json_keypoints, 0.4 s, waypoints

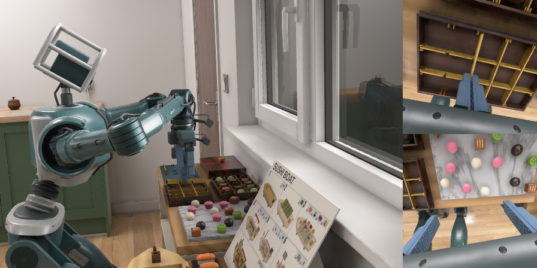R 391 -228 164, 1 -1 -100, 17 -99 1, 110. L 410 40 57, -5 0 -100, 1 -100 0, 2. Base. Camera 249 -1777 544, 12 98 -18, 99 -13 -5
{"right": {"points": [389.8, -226.6, 283.6, 380.6, -163.6, 162.9, 402.3, -291.7, 164.3]}, "left": {"points": [415.9, 40.6, 176.4, 410.2, 29.2, 56.6, 410.0, 50.9, 56.5]}, "base": [0.0, 0.0, 0.000]}

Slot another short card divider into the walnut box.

{"right": {"points": [389.8, -226.6, 283.5, 380.6, -163.5, 162.8, 402.3, -291.7, 164.2]}, "left": {"points": [416.6, 41.1, 167.1, 411.5, 30.7, 47.3, 411.4, 50.7, 47.2]}}
